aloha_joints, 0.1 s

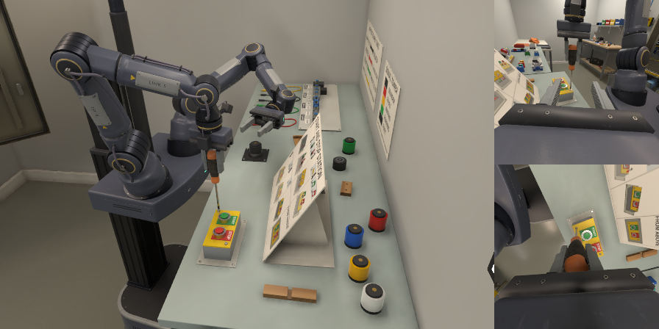R joints -13 2 0 112 -20 72 116, 349 -211 219, 0 1 -100, 99 -10 0, 32. L joints 47 54 64 108 23 54 73, 386 12 230, -25 -97 -8, -97 25 0, 56. Torso joints 520. Base. Camera 757 -1015 769, -31 80 -52, 94 33 -4
[0.816, 0.946, 1.116, 1.892, 0.398, 0.946, 1.266, 0.51, -0.229, 0.029, -0.006, 1.957, -0.351, 1.255, 2.024, 0.29, 0.520, 0.000, 0.000, 0.000]

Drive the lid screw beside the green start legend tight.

[0.815, 0.947, 1.116, 1.892, 0.398, 0.946, 1.266, 0.51, -0.221, 0.035, 0.006, 1.952, -0.352, 1.261, 1.557, 0.00, 0.520, 0.000, 0.000, 0.000]
